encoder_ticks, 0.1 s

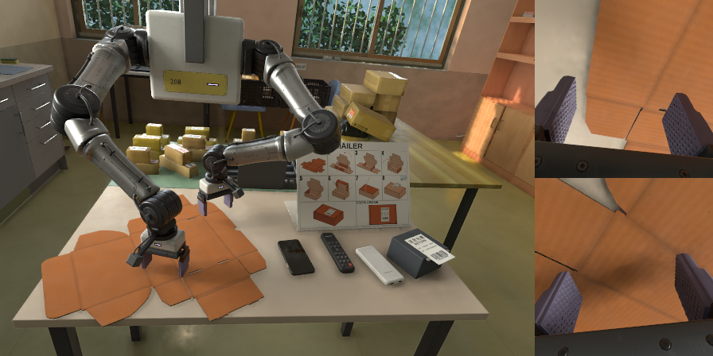R joints 74 7 -115 64 86 -59 -103, 553 -26 829, 0 0 -100, -26 -97 0, 91. L joints 68 28 -118 121 51 -71 140, 295 87 849, 0 0 -100, 57 -82 0, 85. Torso joints 434. Base. Camera 1216 137 1436, -88 11 -45, 7 99 9
2887,2133,735,2781,3027,1381,874,91,2817,2362,708,3427,2631,1240,3645,85,434,0,0,2048

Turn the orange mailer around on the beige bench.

2871,2125,733,2755,3027,1389,864,55,2789,2350,695,3382,2608,1266,3630,50,433,0,0,2048
